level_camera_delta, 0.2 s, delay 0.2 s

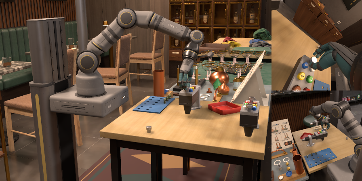R 204 350 1383, -1 100 0, -59 0 -81, 26, tips 13 20 104, 20 59 106, 5 59 105. Base. Camera 488, -1 25 97, 100 3 0

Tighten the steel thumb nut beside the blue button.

R500493500500392499500t500500500i500500500m500500500
